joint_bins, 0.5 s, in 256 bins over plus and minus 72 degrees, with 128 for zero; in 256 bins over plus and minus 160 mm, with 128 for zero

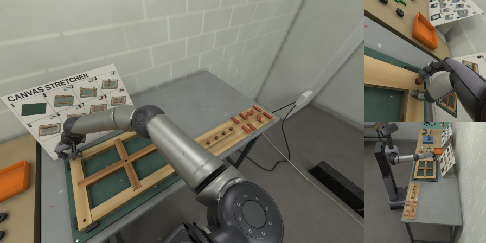R joints 96 6 58 53 -53 -33 -17, 636 78 40, 0 2 -100, 65 76 1, 36, tips 12 13 104, 20 60 105, 5 62 105, -8 34 55. Torso joints 775. Base. Head -43 48. Camera 109 -55 588, 49 -46 -74, -68 -73 0

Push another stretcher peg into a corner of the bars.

133 129 128 130 130 125 129 95 128 133 128 128 128 128 128 128 128 128 128 128 128 128 128 128 128 128
